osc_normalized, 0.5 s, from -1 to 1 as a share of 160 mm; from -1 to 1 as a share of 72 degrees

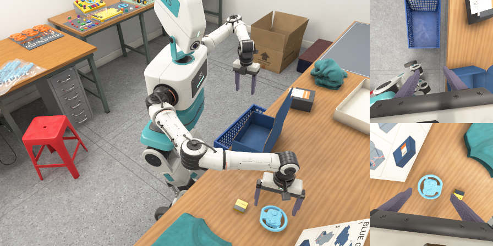R 573 -375 95, 0 0 -100, -100 -4 0, 128. L 314 252 157, 5 0 -100, 98 -20 5, 77. Base. Camera 517 -1008 1058, -31 67 -67, 93 37 -6

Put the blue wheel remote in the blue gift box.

[0.020, -0.014, -0.230, 0.000, 0.000, 0.000, -1.00, 0.000, 0.000, 0.000, 0.000, 0.000, 0.000, -0.21, 0.000, 0.000, 0.000]
